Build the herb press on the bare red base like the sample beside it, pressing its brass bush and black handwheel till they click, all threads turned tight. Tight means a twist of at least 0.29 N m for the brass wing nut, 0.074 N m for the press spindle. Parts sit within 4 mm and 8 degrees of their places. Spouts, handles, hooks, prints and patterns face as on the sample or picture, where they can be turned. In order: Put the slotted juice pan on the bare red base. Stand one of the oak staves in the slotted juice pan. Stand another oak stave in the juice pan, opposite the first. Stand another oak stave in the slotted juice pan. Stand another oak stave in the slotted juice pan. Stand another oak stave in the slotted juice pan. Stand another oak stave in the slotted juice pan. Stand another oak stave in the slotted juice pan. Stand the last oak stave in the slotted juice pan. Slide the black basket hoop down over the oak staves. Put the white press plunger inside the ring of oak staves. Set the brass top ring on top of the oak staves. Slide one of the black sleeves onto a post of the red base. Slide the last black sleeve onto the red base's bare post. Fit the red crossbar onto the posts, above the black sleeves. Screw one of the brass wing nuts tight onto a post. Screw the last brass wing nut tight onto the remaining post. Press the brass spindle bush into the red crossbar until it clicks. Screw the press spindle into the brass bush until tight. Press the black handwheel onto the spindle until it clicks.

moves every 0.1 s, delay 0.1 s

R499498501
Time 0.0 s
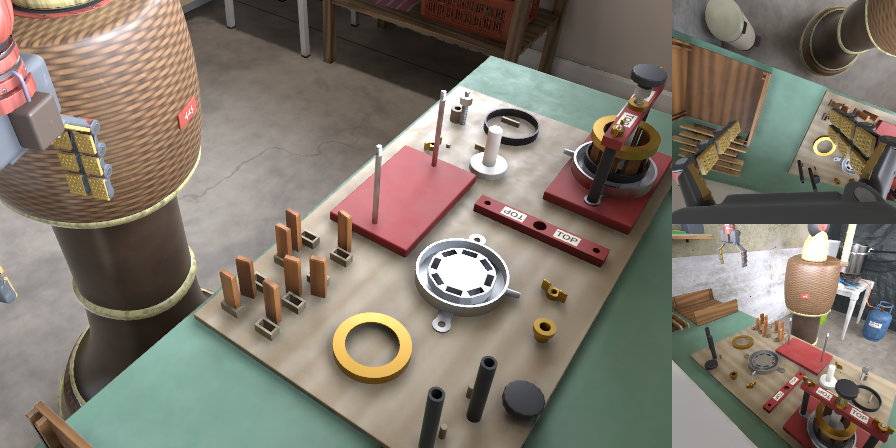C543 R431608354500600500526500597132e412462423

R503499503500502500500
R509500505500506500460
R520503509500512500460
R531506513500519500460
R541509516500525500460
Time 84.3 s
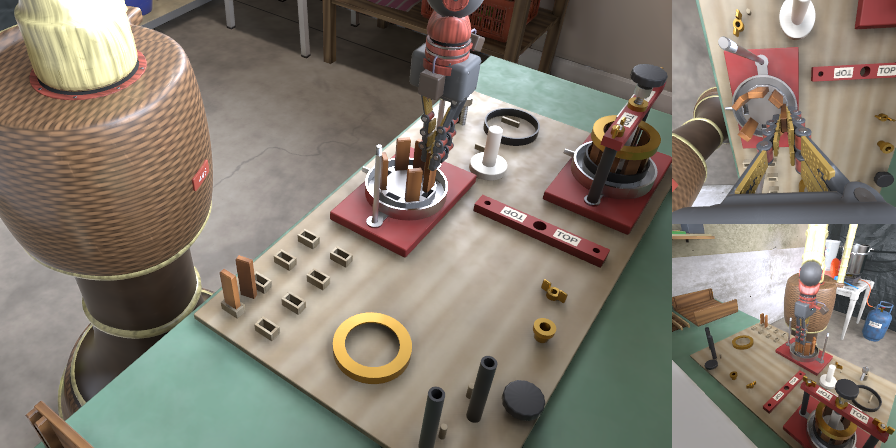C543 R539659457500600500580500440009e469511467

hold
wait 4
R499501499
R499503499
R499504500
R499503500
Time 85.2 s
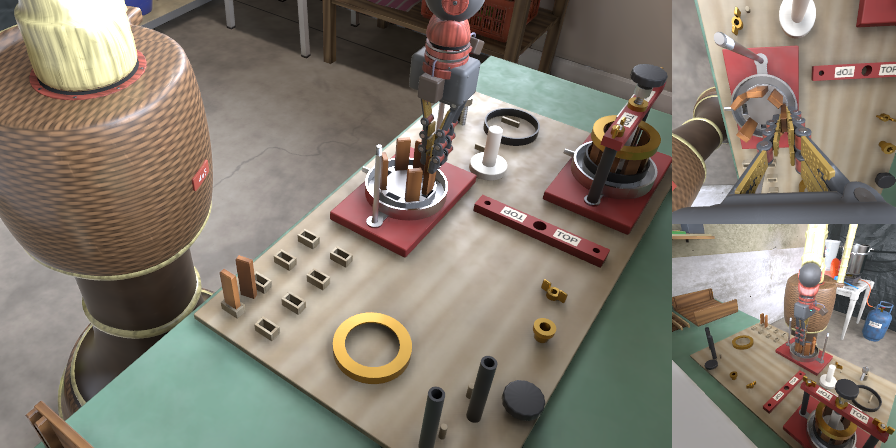C543 R538660456500600500580500440009e470511466

R499503500
R499503499
R498504499
R499503499
R499503500
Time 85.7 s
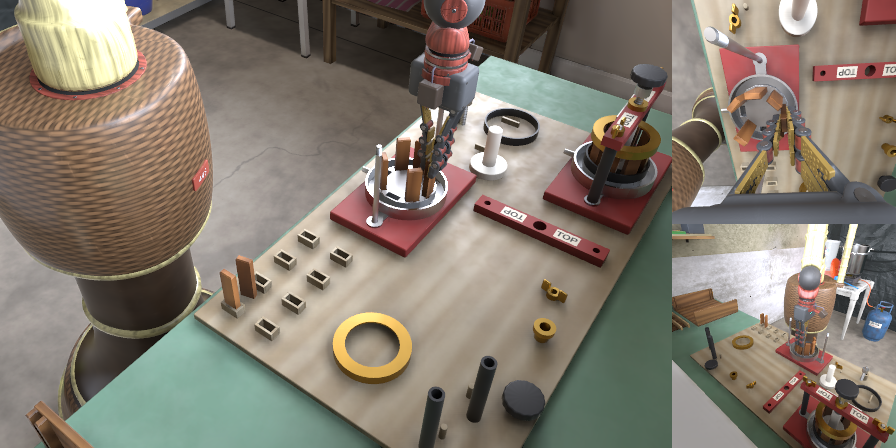C543 R538663456500600500580500440009e471513466

R499503500
R498503499
R499502499
hold
hold
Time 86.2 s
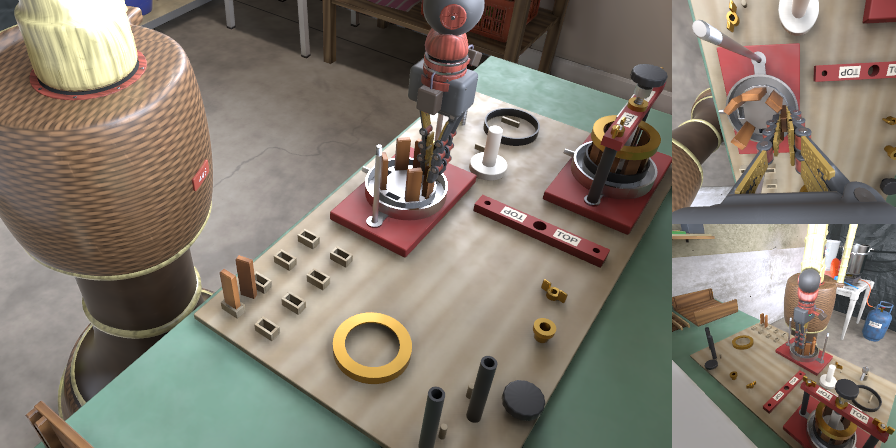C543 R539665456500600500580500440009e472514466

hold
hold
R498499500500500500510
R498498500500500500509
hold
R499498499
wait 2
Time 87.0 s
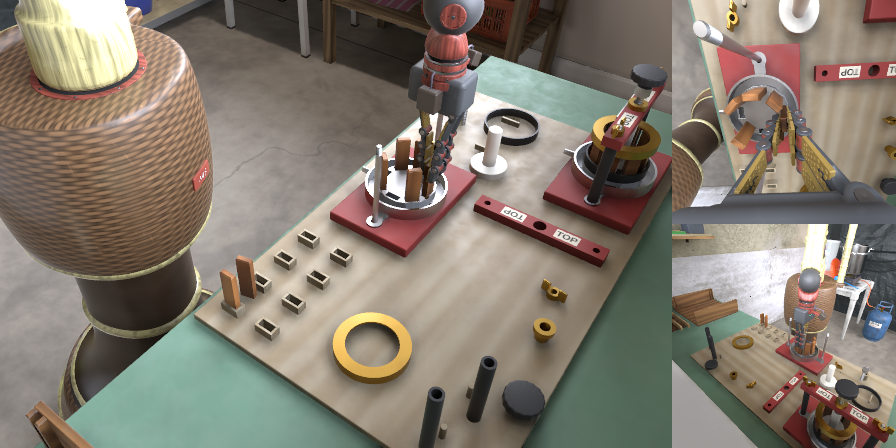C543 R538665456500600500580500440013e472514466

hold
hold
hold
hold
hold
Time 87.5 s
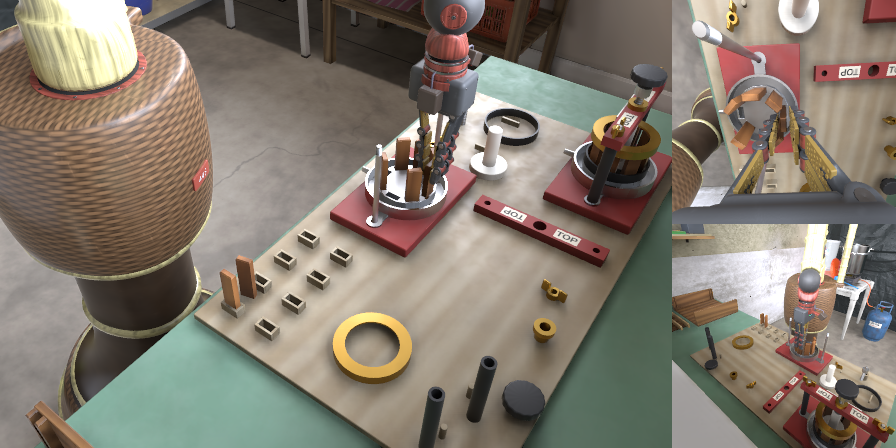C543 R539665456500600500580500440018e472514466

R499493500
R498487499
R497475498500499500500
R494465496500497500504
R487458491500492500500
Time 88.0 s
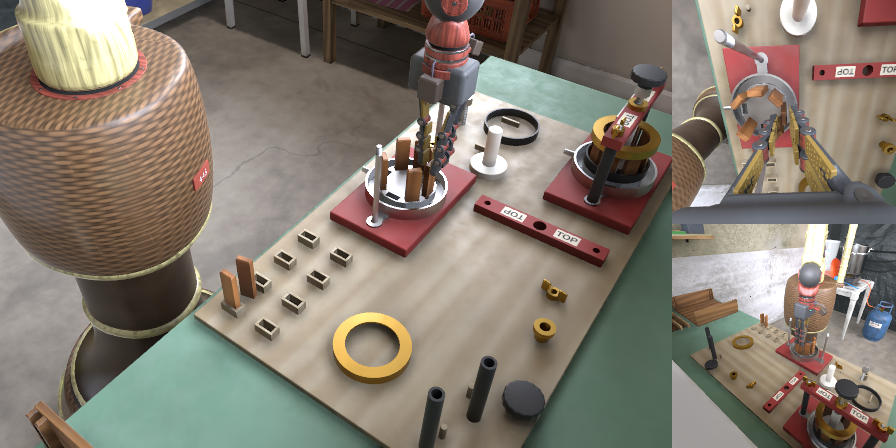C543 R538658456500600500581500441018e470511466

R479456486500486500500
R471459480500480500500
R465465477500476501500
R460476474500472501500
R458486472500470501500
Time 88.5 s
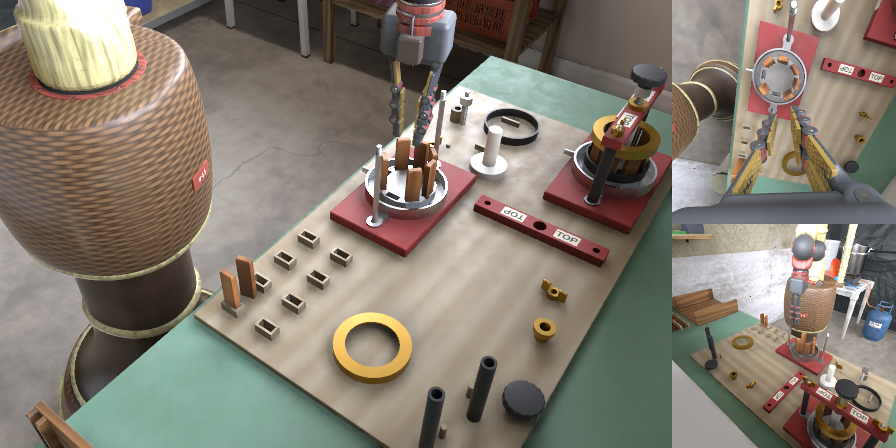C543 R525638447501600500595499469022e452497465

R455499470500469501500
R455507469500468501500
R454514469500468501500
R454517470500468501500
R455520470499468501500
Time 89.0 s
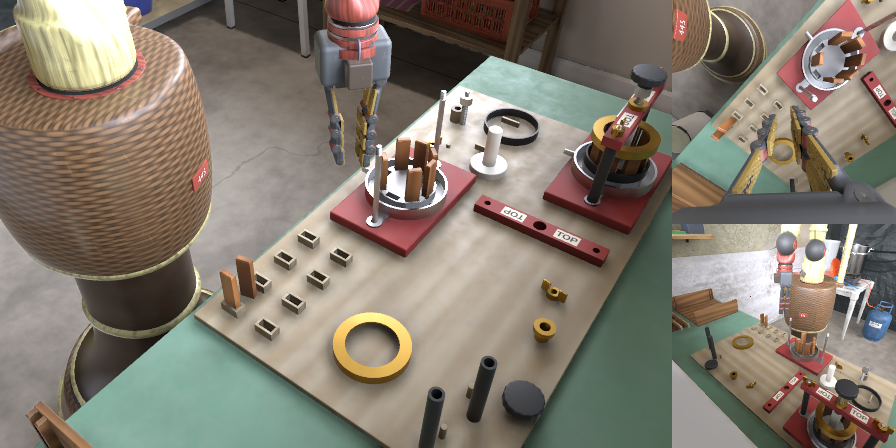C543 R502641432501600501597499526022e439492460

R455521470499469501500
R455521471499469500500
R456521471500469500500
R456521471499469501500
R458521473499471501500
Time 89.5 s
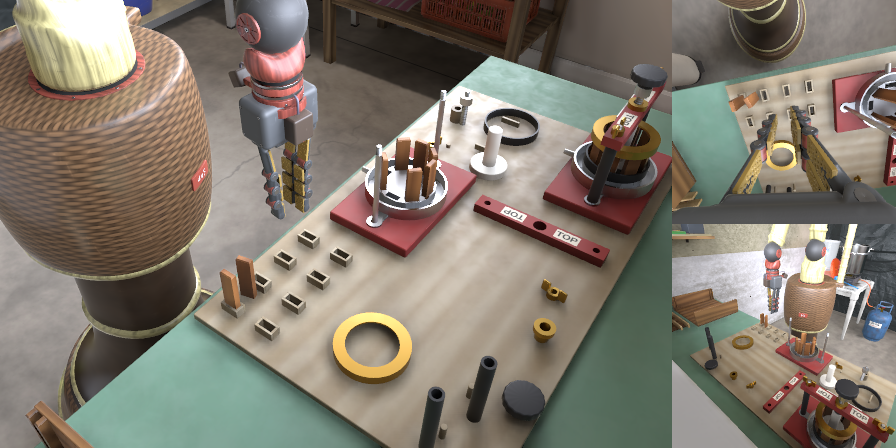C543 R479652416501600501567499574022e434494451

R465519478499476500500
R474516483499482500500
R485511490499489501500
R493506496
R498502500
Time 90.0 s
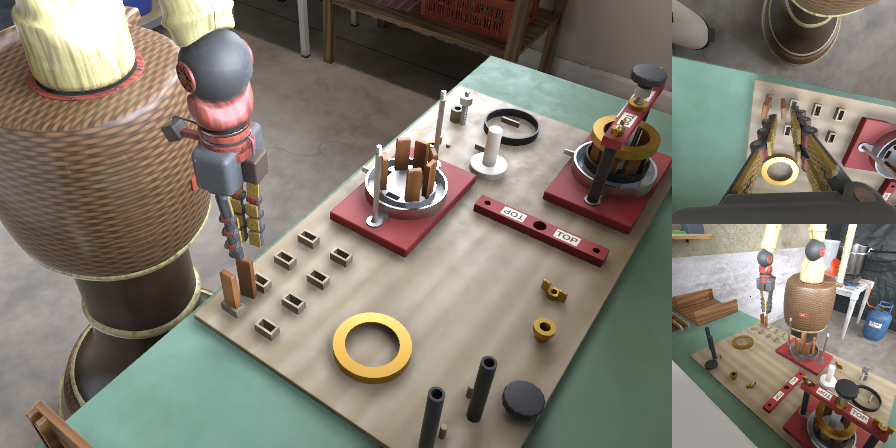C543 R465660407500600501539499592022e432498441

R499500501499500500500
hold
hold
hold
hold
R500499501
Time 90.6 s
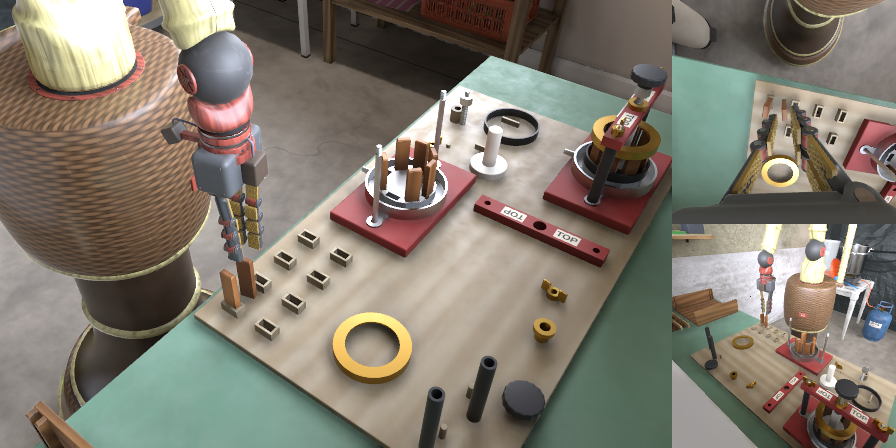C543 R465661407500600500539500592022e432498441

R500499502
hold
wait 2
R499502501
R499507501
R499511501
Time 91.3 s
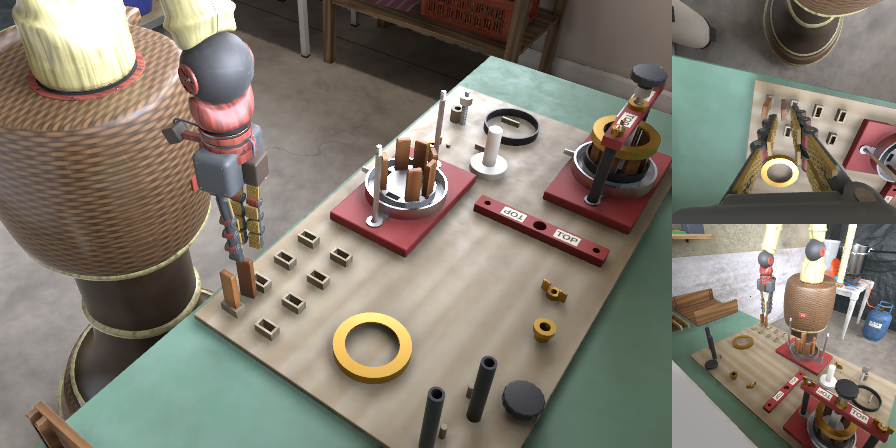C543 R465662407500600500539500592022e433499441

R500513500
R499516501
R499516501500499500478
R499511501
R499504501
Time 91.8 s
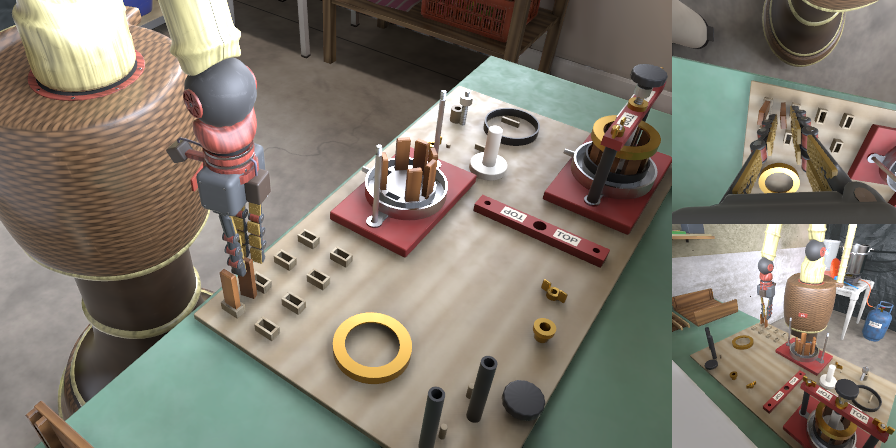C543 R465670407500600500538500592022e437504436

R499500501
hold
hold
hold
hold
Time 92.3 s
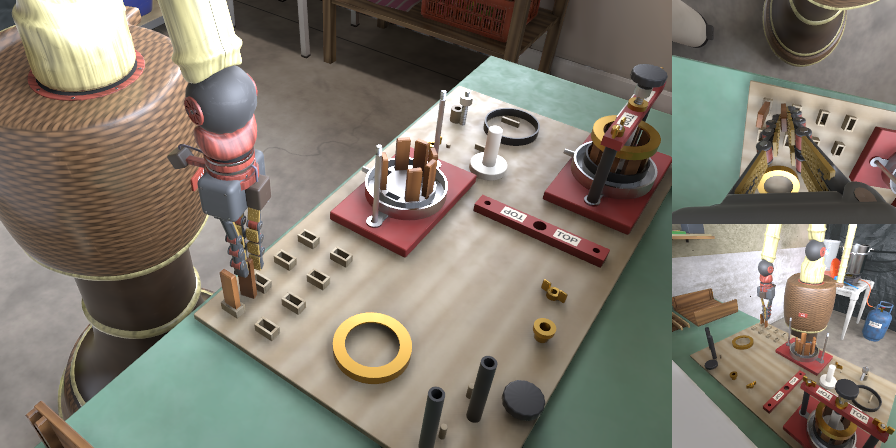C543 R465671407500600500538500592009e438505435

hold
R499494501
R499488501
R502479503500499500500
R505472507500497500500
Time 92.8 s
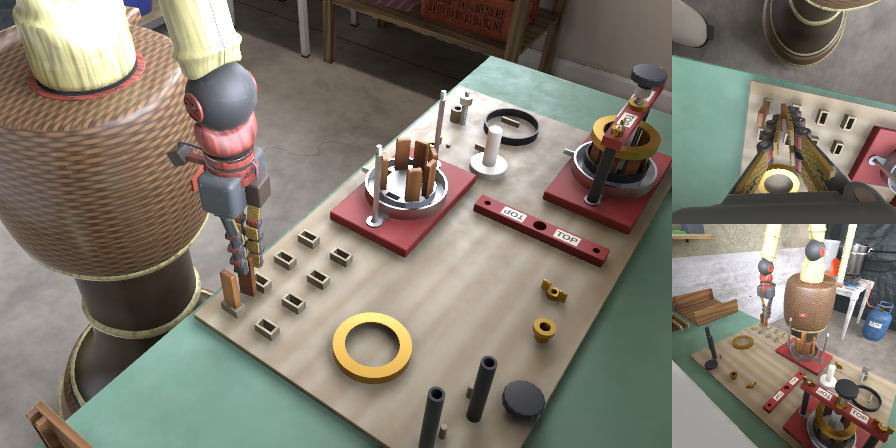C543 R465669407500600500538500592009e437504436

R512469515500491500500
R519471523500486500500
R527476531500482500500
R532481536501479500500
R534483538501477500500
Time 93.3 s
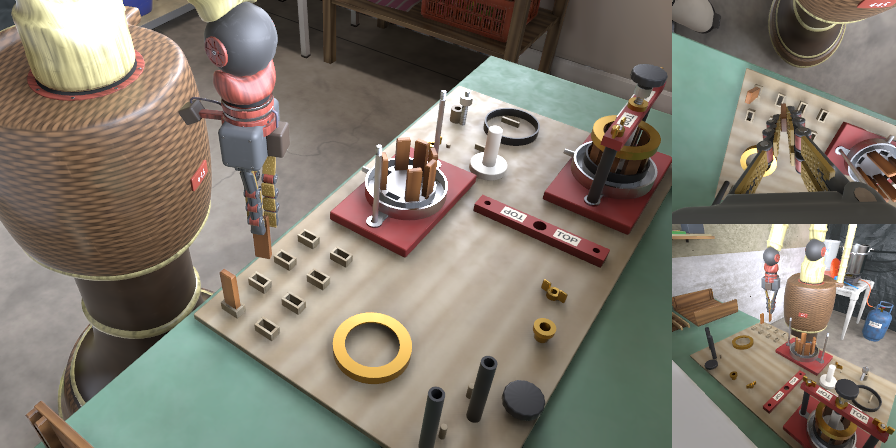C543 R473656416500600499521501598009e433495449

R534484538501476499500
R533483538501477499500
R533483538502477499500
R533483538502477500500
R534483537501476500500
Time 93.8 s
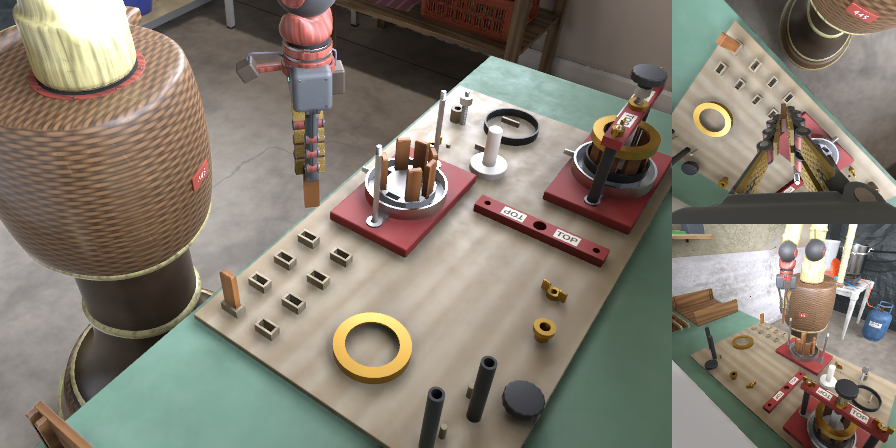C543 R491647436500600499479501598009e436492460

R534483537501476500500
R534483538501477499500
R533484538501477499500
R532485537501477500500
R530490533501479500500
